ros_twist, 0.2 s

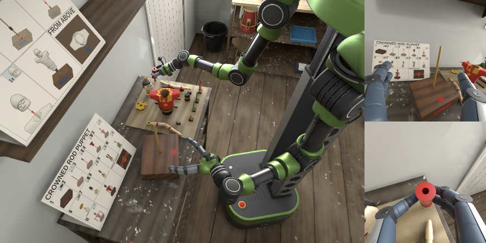R 586 -580 834, 64 -53 -56, -64 -77 0, 20, tips 0 -18 144, 12 18 146, -12 20 146. L 518 129 1019, 82 -57 -9, -57 -82 0, 126, tips 0 75 145, 12 -74 147, -12 -74 147. Base. Camera 560 616 1877, -7 -60 -80, -99 15 -4

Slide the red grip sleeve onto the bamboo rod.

right_twist: {linear: {x: -0.001, y: -0.002, z: 0.007}, angular: {x: 0.00, y: 0.00, z: 0.00}}
right_gripper: {position: 0.005}
right_thumb: {thumb_x: 0.000, thumb_y: 0.000, thumb_z: 0.000}
right_index: {index_x: 0.000, index_y: 0.000, index_z: 0.000}
right_middle: {middle_x: 0.000, middle_y: 0.000, middle_z: 0.000}
left_twist: {linear: {x: 0.000, y: 0.000, z: 0.000}, angular: {x: 0.00, y: 0.00, z: 0.00}}
left_gripper: {position: 0.126}
left_thumb: {thumb_x: 0.000, thumb_y: 0.000, thumb_z: 0.000}
left_index: {index_x: 0.000, index_y: 0.000, index_z: 0.000}
left_middle: {middle_x: 0.000, middle_y: 0.000, middle_z: 0.000}
cmd_vel: {linear: {x: 0.000, y: 0.000}, angular: {z: 0.00}}
